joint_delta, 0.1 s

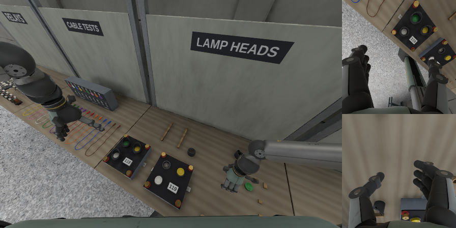R joints 81 68 -124 126 -55 -26 -18, 306 -320 85, 0 1 -100, -93 37 1, 65, tips 0 -42 145, 23 40 147, 0 41 147, -23 40 147. L joints 149 63 -142 121 -81 22 -122, 425 380 391, -1 0 -100, 17 -98 0, 126, tips 0 76 145, 23 -74 147, 0 -74 147, -23 -74 147. Torso joints 924. Base. Camera 134 -1 801, 69 -1 -73, -1 -100 0

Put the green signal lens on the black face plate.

R469593526468524522394499t500500500i500500500m500500500r500500500 L500499500499500500500500 B500500500
